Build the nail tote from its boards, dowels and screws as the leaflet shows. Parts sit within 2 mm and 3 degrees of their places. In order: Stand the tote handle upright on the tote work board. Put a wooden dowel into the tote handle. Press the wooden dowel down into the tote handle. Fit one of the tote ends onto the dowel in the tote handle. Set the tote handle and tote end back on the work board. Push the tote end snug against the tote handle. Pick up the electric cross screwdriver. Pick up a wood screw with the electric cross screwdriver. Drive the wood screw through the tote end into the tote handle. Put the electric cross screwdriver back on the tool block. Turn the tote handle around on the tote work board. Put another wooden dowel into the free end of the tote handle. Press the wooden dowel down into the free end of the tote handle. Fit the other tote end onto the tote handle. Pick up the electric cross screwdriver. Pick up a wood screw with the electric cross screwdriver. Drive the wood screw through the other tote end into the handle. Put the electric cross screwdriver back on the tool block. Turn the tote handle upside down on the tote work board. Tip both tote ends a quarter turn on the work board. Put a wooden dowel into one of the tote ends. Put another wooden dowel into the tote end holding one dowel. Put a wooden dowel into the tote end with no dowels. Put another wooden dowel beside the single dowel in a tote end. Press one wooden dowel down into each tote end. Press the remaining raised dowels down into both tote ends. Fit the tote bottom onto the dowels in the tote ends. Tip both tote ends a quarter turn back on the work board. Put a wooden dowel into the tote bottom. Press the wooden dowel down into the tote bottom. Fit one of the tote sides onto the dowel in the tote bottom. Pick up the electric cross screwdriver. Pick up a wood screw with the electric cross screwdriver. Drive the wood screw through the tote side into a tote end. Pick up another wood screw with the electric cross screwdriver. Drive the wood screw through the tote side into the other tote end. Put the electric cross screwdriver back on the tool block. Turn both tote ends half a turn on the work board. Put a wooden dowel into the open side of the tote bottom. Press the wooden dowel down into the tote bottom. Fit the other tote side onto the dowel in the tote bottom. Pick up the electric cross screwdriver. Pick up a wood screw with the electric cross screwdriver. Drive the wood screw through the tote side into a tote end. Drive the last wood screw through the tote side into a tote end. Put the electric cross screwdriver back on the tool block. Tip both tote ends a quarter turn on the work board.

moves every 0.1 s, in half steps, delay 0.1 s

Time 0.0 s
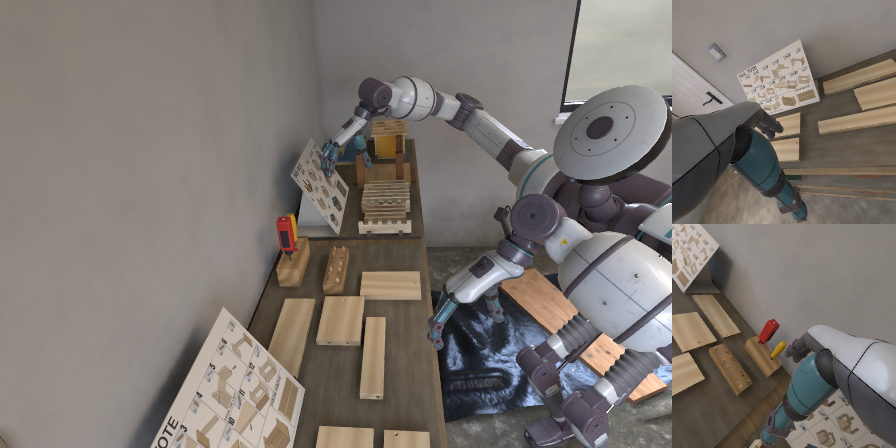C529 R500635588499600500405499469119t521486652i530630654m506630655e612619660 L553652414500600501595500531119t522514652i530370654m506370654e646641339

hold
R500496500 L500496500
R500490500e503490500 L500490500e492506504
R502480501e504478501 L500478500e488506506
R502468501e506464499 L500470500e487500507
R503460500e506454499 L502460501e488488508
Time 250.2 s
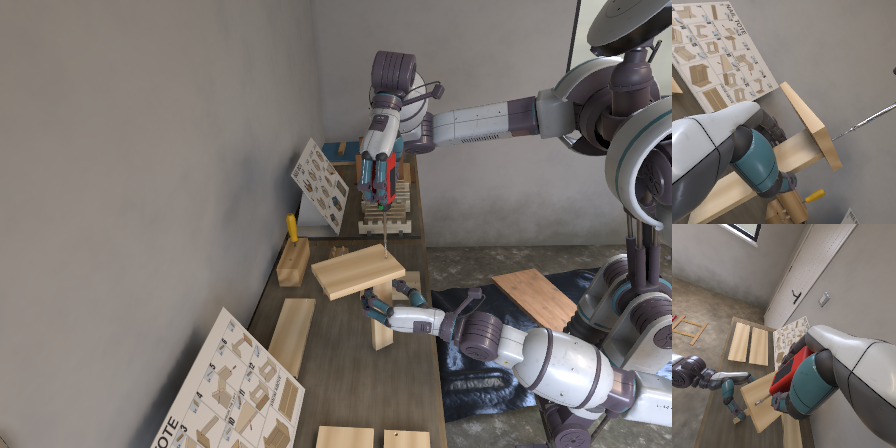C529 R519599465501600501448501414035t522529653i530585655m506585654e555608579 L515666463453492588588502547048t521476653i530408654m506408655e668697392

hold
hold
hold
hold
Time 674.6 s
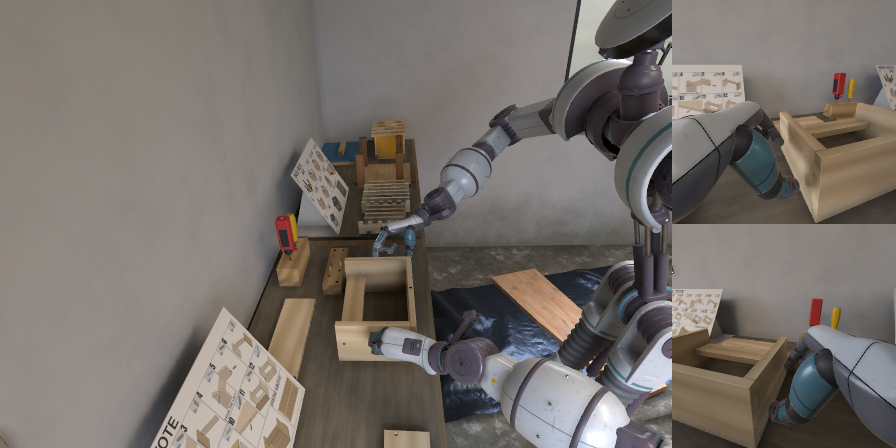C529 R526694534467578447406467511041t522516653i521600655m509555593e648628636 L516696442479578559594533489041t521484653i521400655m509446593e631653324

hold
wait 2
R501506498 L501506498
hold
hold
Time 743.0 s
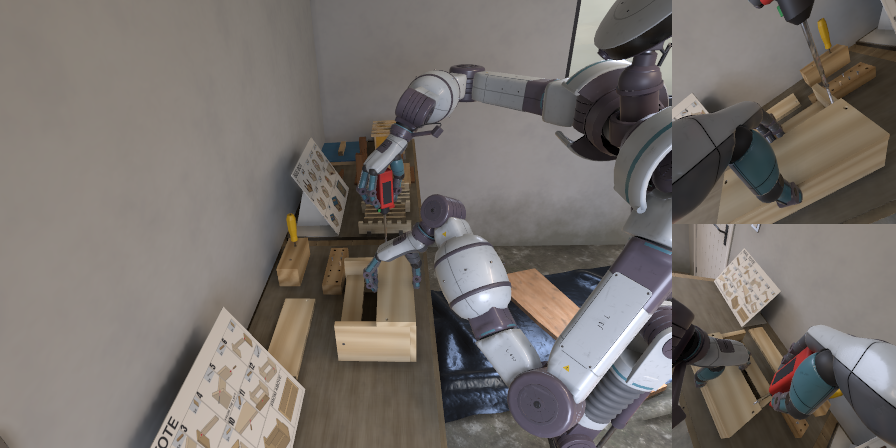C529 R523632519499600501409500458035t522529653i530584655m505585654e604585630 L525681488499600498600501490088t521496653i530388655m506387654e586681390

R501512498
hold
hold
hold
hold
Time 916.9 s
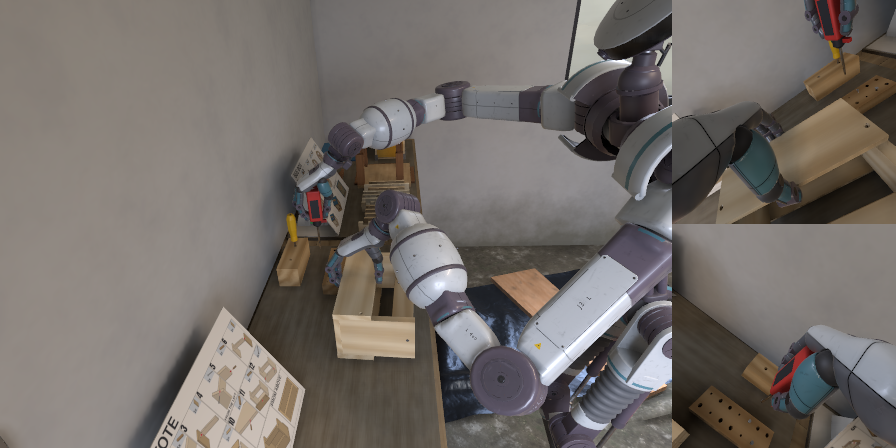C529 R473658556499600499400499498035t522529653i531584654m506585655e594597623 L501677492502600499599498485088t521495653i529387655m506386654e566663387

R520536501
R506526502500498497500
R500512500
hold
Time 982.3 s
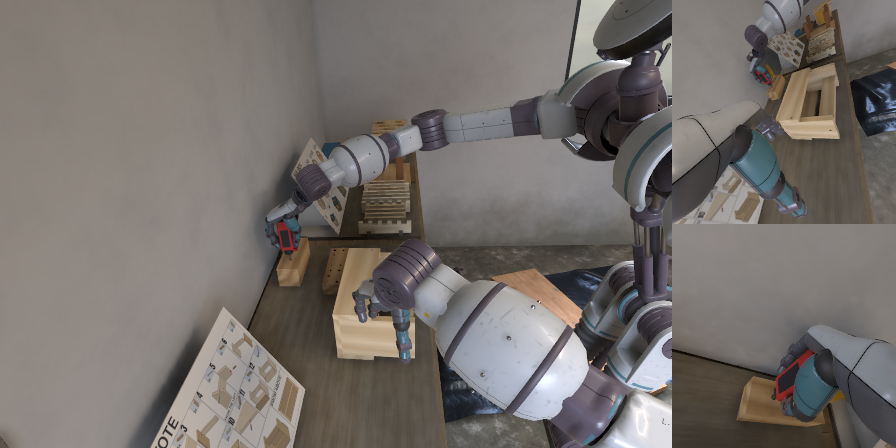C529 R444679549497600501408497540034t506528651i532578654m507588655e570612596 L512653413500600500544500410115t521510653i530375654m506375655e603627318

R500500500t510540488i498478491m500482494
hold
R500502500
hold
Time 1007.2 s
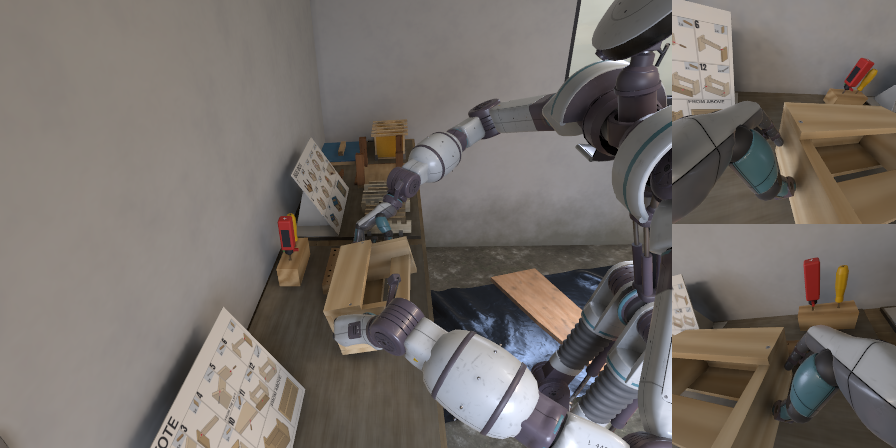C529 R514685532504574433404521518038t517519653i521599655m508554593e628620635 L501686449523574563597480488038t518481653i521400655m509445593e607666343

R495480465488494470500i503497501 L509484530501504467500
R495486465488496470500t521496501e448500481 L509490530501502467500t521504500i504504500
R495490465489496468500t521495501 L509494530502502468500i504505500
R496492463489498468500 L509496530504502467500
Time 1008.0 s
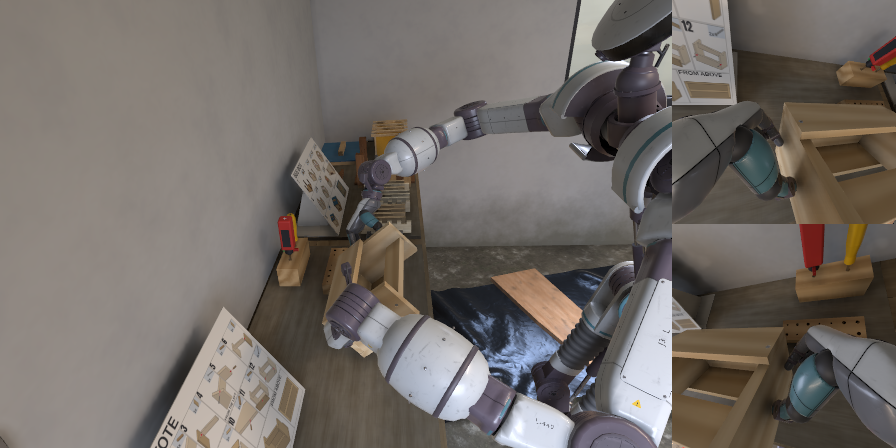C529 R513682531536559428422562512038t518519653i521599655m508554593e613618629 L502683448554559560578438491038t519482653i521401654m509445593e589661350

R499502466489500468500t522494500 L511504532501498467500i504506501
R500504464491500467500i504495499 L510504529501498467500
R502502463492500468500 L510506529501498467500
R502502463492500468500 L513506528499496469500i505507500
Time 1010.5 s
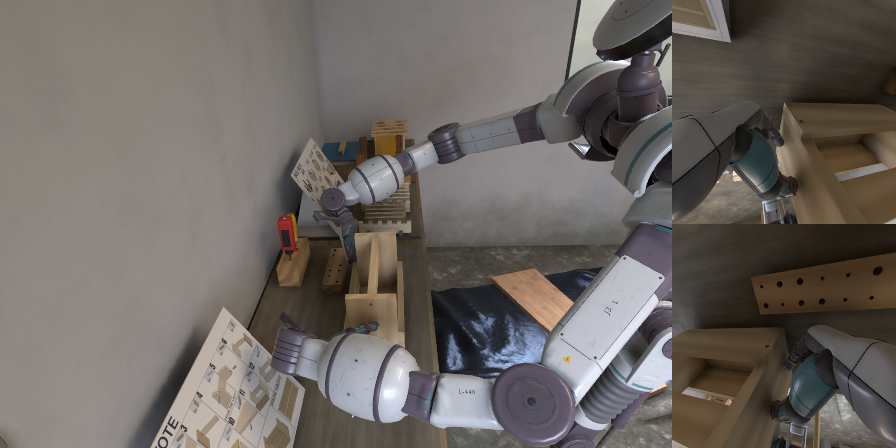C529 R515692531566506425492600501038t521517653i521598655m508554593e586629607 L505692447582506557508400499038t520483653i522402655m509445593e566650365

R503508464 L511512534
R503504464t524495500 L511506534500498503500i504508500
R503502464i505496500 L511504534
R503504464i504497500 L511504534
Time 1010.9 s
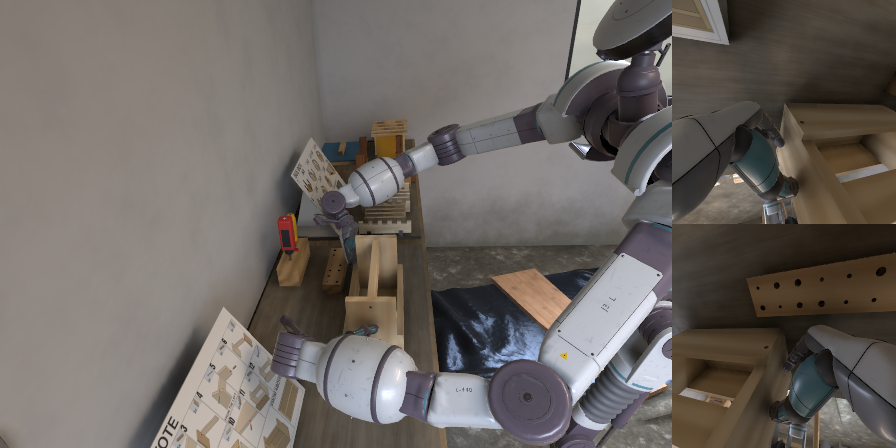C529 R515694531566507425491600502040t521515654i522595655m508554593e586630606 L505695447582507557509400499040t521485654i522404654m509445593e565648365

R502500463500502500500t524499499i504499500 Lt525500499i504504500
Rt524501499i504501500 Lt524498499i503502500
Rt523504499i503503500 Lt524496499i503500501
R500496464t523505499i503504500 Lt524495499i503499501
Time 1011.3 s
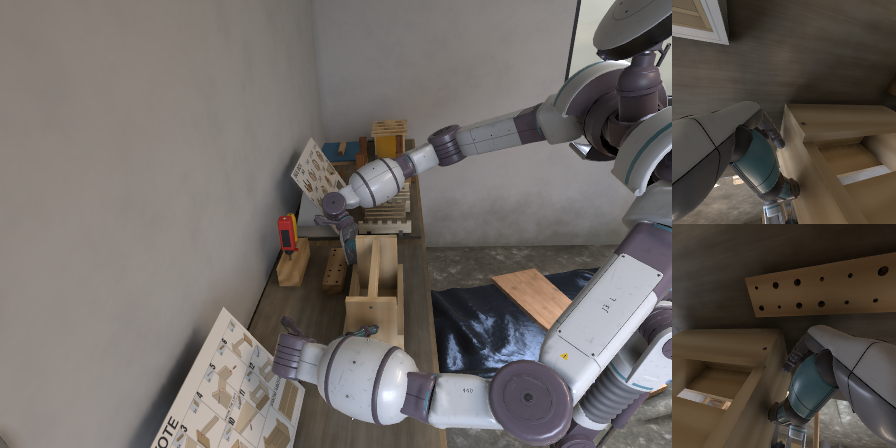C529 R515695531566507425491600501041t522512653i523593654m508554593e586630606 L505696447582507557509400499041t521488653i522407654m509445593e565649365

Rt523506499i503504501 Lt524494499i503498501
R501496467t523504499i503507501 L508498532t524495499i503495501
R501496470t523505499i503509501 L507498529i503494501
R502496476i503509501 L507498523t524495499i503493501
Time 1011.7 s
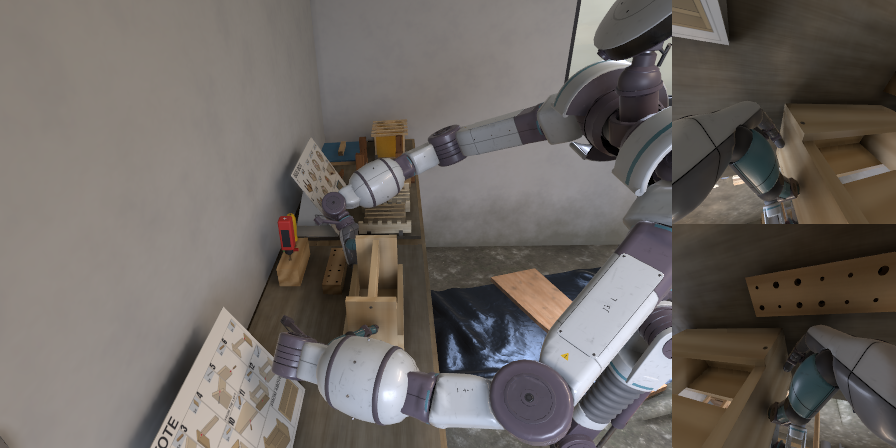C529 R515695531566506425491600501041t522513653i522594654m508554593e586631606 L505695447582507557509400498041t521487653i522406654m509445593e565649365

R501496483t522505500i503510502 L507498516t524495499i503493501
R502496488i502510502 L505498509t523495499i502492501
R501496493t520505499i501508501 L503498505t521495499i501492501
R500496503t510504500i499503500 L500496497t519494499
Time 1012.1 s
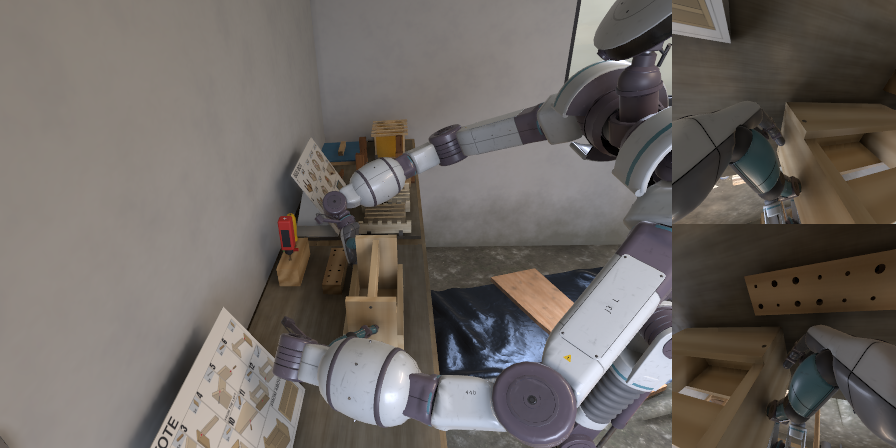C529 R516694532566506425491600500044t526515654i524603656m508554593e587631607 L505695446582506558509400497043t526486653i524399655m509445593e566649364

R500494513t499513499i498486499m500500498 L499496489i498500500
R501494518t496527496i500470496m500499496 L498496483t513495499i497503499
R501496521t496539490i504458490 L497496482t510497499
R502498520t495489500i499509500m500500502 L497496485t501500499
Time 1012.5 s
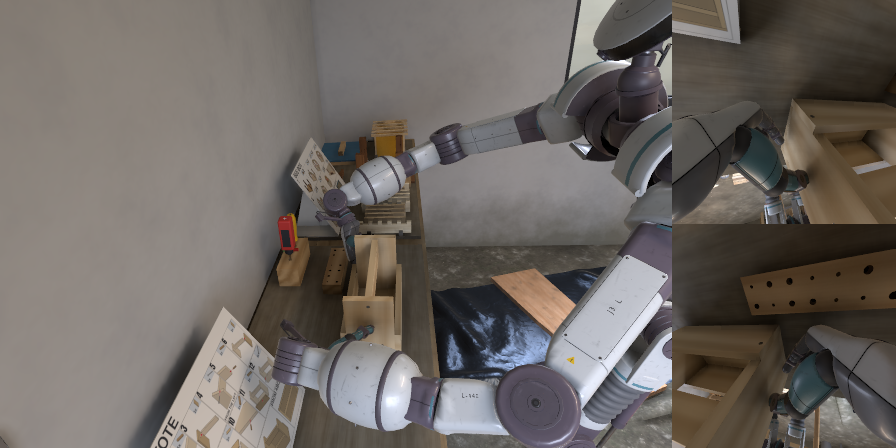C529 R516694534565507425491600501016t525533652i524584654m508554590e588630608 L505695443581506558509400498038t541481653i522399655m509445593e566648362

R501498511i497523503m500500503 Lt485503501
R500498503t497471505 Lt482504501
Rm500501501 Lt482503501
hold
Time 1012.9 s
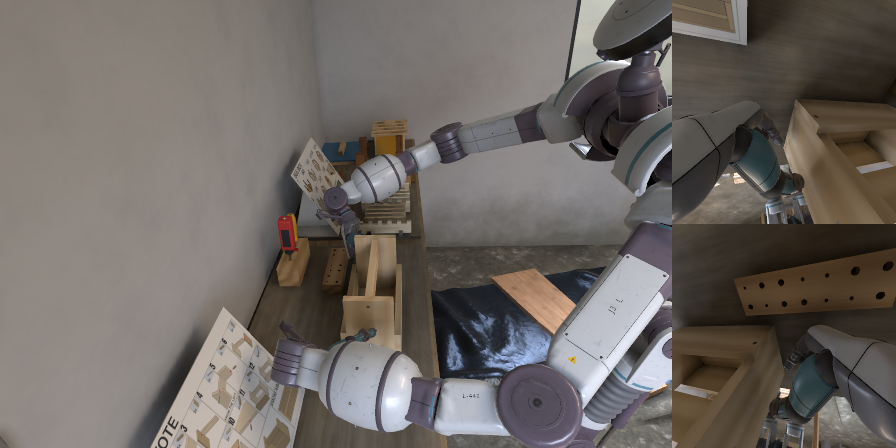C529 R516693536565507424491600502038t522518653i522599655m508554592e589629609 L505694442581507558509400499040t528483653i521400655m509445593e566648361

hold
L500500500
L500498497
R501494508 L499494492
R505486517500500503500 L499486482500500503500
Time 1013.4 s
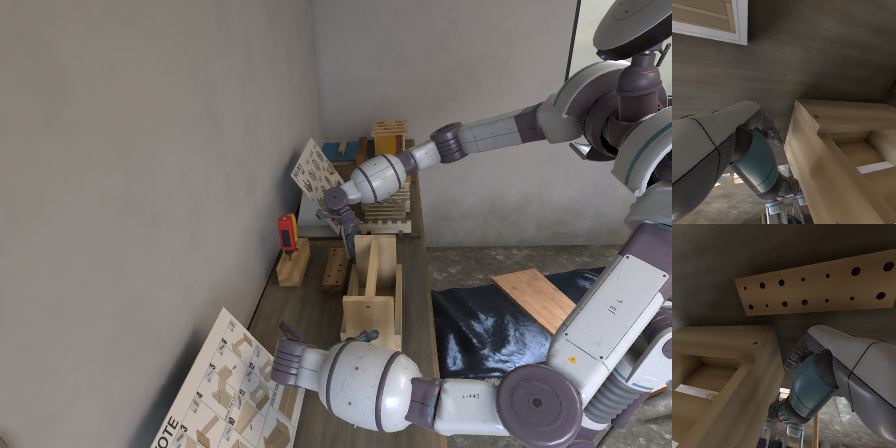C529 R516693536565507424491600502041t522516653i522600655m508555593e589629609 L505694442581507558509400499041t522484653i521400655m509445593e566648361

R511472527501496511500 L505472471500504510500
R521460532505492522500 L514460463498506522500
R533450532507488536500e554452561 L526452462498510537500
R543448527509484546500e567446570 L536450462497512549500
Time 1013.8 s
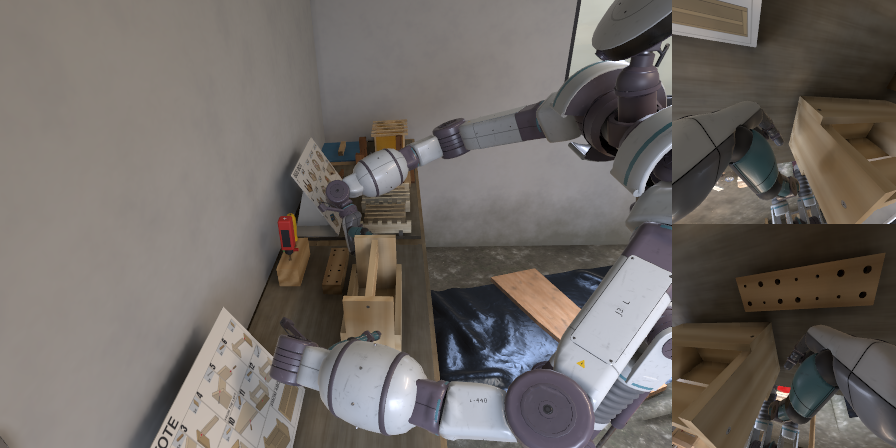C529 R518689541566513426484599503041t522516653i522600655m508555593e593626614 L506690437582513556516401500041t522484653i521400655m509445593e569645355

R548448523510480552500e577448570 L543448463497516554500
R549448522513478554500e582452564 L544448464496518556500e563452409
R548448523513476554500e584450558 L545448467496522556500e563446415
R549446522513476554500 L545448467495524555500
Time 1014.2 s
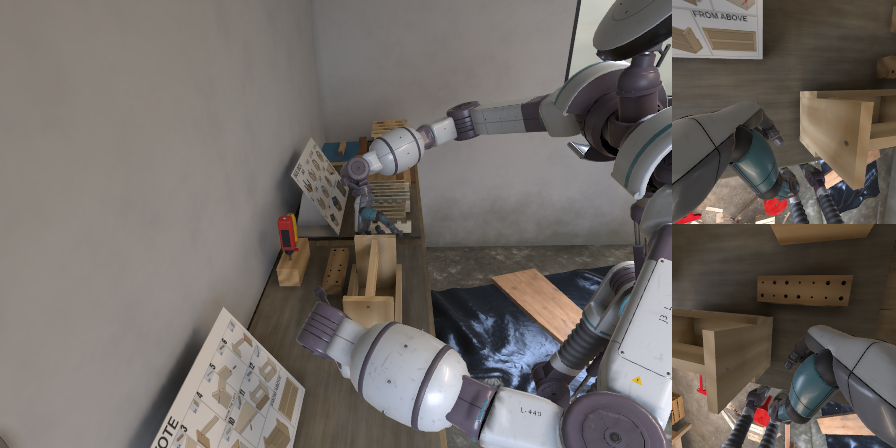C529 R527680546566541437451587506041t522516653i522600655m508555593e608616627 L513681429577543547550413499041t522484653i521400655m509445593e580637338

R552452521513474551500 L548452466496526553500
R551450520515474551500 L545450467494526552500
R541448523517472549500 L538450466494528552500
R531450525518472548500 L526454464494530549500
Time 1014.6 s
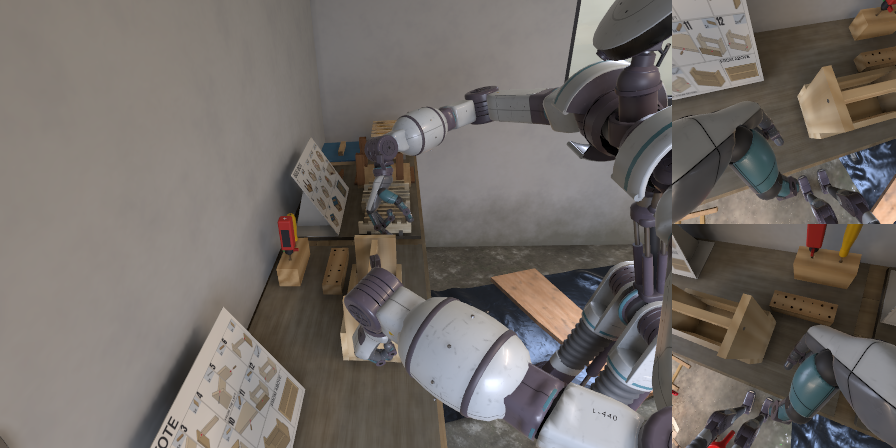C529 R536671552555570454422563502041t522516653i522600655m508555593e625606637 L521672422561572532578438490041t522484653i521400655m509445593e593626323

R513454531518470548500 L507458462492532548500
R497458539519470546500 L487458462491534547500
R486460543521468545500 L476460460491534547500
R479460545522468546500 L471464459491534547500
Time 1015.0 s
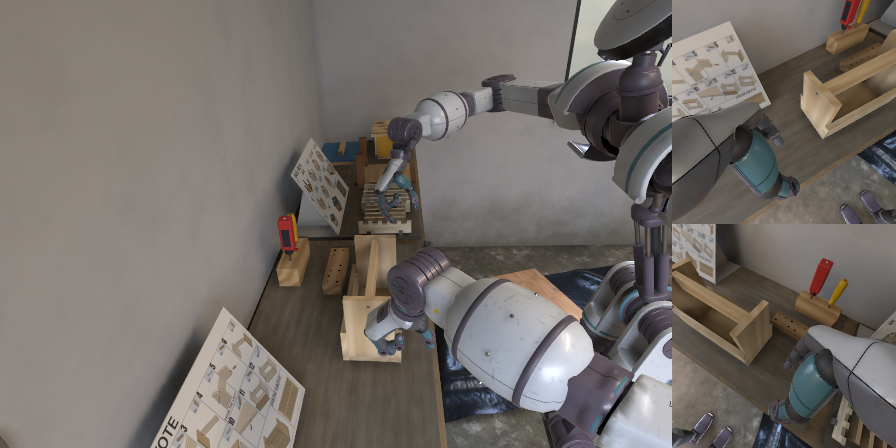C529 R539663558535590475406534491041t522516653i522600655m508555593e639599642 L523664413538591516591467474041t521484653i521400655m509445593e604615313

R479462542522470543500 L471464459491534544500
R483466537521472540500 L474468462490534541500
R486474530516478531500 L480476471492526532500
R490484522511484522500 L485484480495518522500
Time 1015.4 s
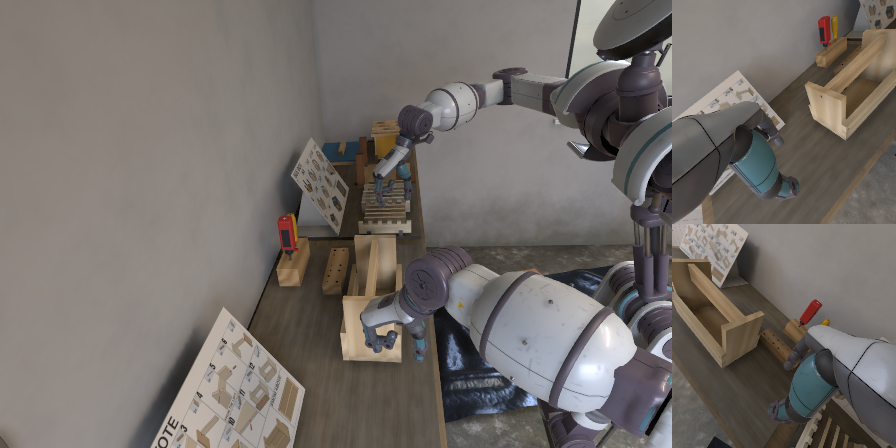C529 R534655568509599494404508474041t522516653i522600655m508555593e648594644 L516657405510599503588492454041t521484653i521399655m509445593e612606308

R494494511505492509500 L490492490497508510500
hold
R497500500
hold
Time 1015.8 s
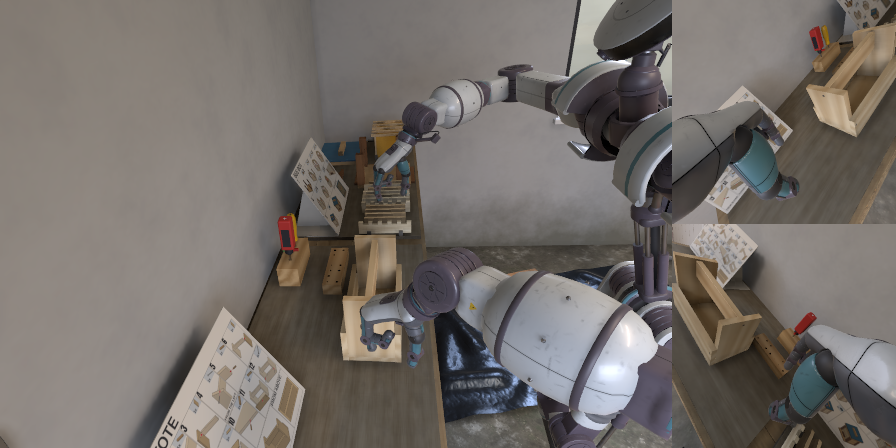C529 R532653571500600500406500467041t522516653i522600655m508555593e652593644 L513654402500600499585500447041t521484653i521399655m509445593e615603306

hold
hold
hold
R503502500 L502502501
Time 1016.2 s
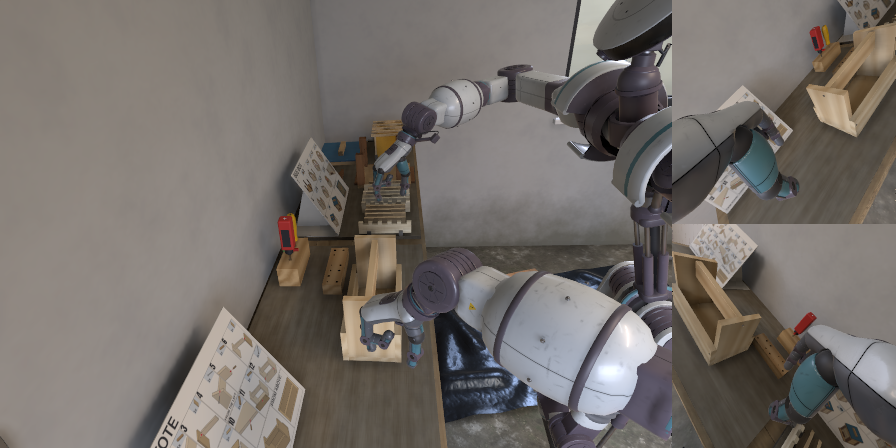C529 R532653571500600500406500467041t522516653i522600655m508555593e651593644 L513654402500600500585499447041t521484653i521399655m509445593e615603306

hold
hold
hold
hold
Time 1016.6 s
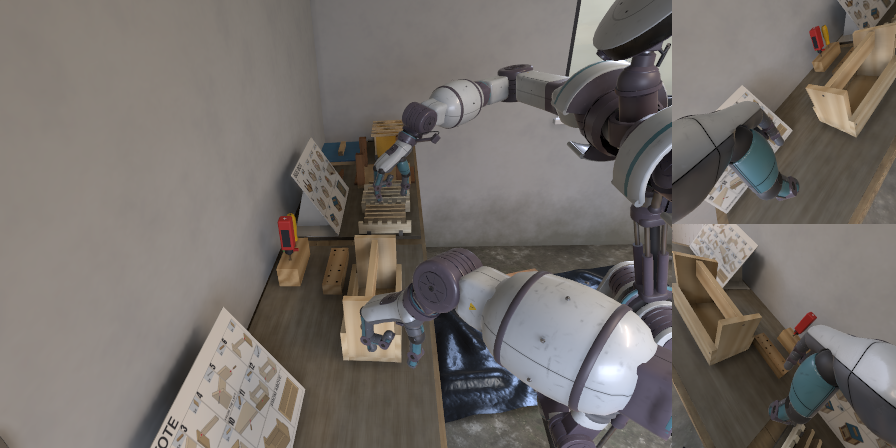C529 R533653571500600500406500467041t522516653i522600655m508555593e652593644 L514655402500600500585499447041t521484653i521399655m509445593e615603306

hold
hold
hold
hold
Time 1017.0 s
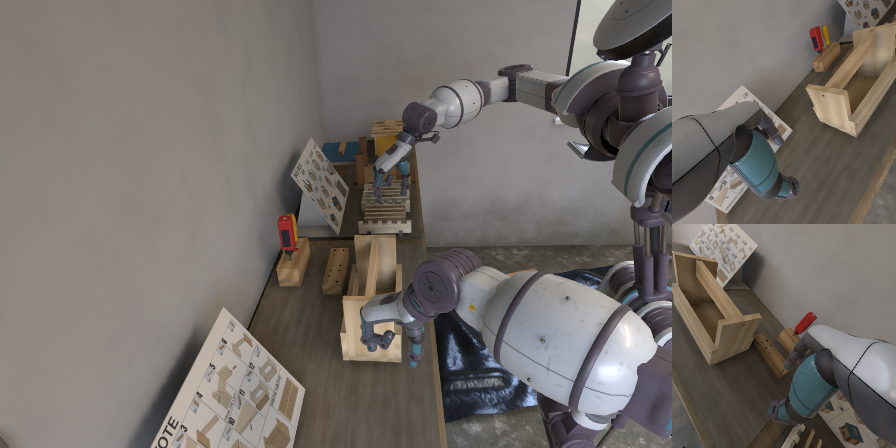C529 R533653571500600500406500467041t522516653i522600655m508555593e652593644 L513655402500600500585499447041t521484653i521399655m509445593e616603306

hold
hold
hold
hold
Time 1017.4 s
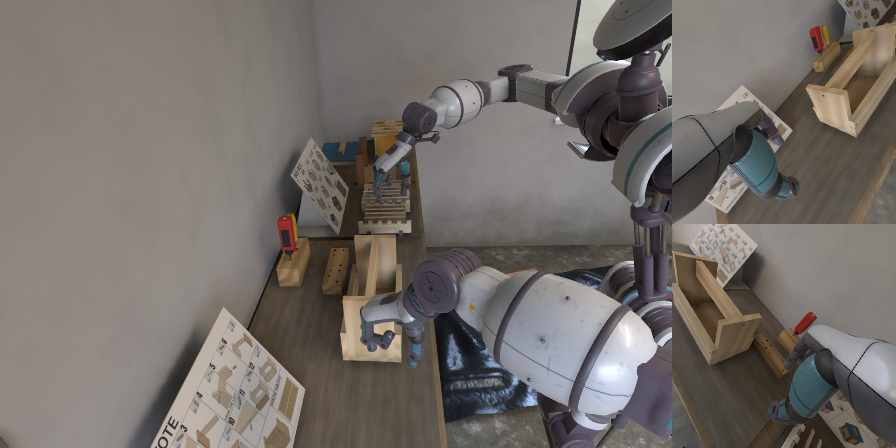C529 R533653571500600500406500467041t522516653i522600655m508555593e652593644 L513655402500600500585499447041t521484653i521400655m509445593e616603306

done
